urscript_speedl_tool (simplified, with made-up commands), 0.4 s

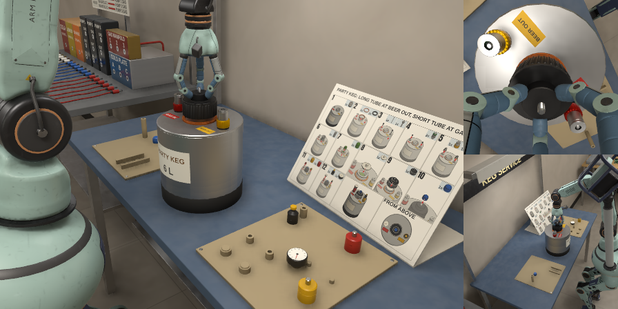R -76 283 939, -1 100 0, -88 -1 47, 35, tips 0 -24 146, 21 14 146, -24 13 146. Base. Camera 556, 0 43 90, 100 -1 0

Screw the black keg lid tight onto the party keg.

speedl(in_tool([0.003, 0.001, 0.001, -0.03, -0.03, 2.07]), a=5)
rq_move(218)
set_thumb([0.000, 0.000, 0.000])
set_index([0.000, 0.000, 0.000])
set_middle([0.000, 0.002, -0.003])
set_base([0.000, 0.000, 0.000])
